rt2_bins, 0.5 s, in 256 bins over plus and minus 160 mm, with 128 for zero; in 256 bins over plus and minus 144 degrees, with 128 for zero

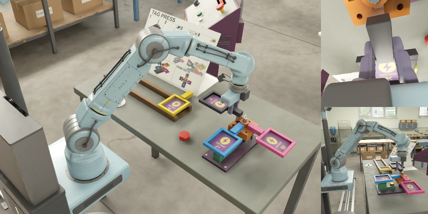R 548 -316 131, 0 0 -100, -100 0 0, 23. Base. Camera -394 -836 952, 56 55 -62, 70 -72 0

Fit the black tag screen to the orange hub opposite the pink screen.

0 127 128 120 128 128 128 208 128 128 128
